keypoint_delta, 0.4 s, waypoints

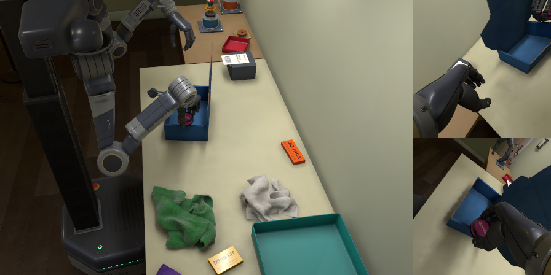R -75 921 1064, 0 100 0, 9 0 100, 52, tips 16 14 124, 21 81 125, 4 81 125, -12 75 122, -27 77 109. L -112 883 1490, -8 98 -19, -92 0 39, 40, tips 15 -20 124, 21 -74 125, 4 -75 125, -12 -75 122, -28 -77 109. Base. Camera 1034, 0 69 72, 100 0 0

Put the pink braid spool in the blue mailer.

R512499665504501515497500487t501514498i500492499m500494499r500500500l500500500 L500500501504500497496500501t500500500i500500500m500500500r500500500 B500500500
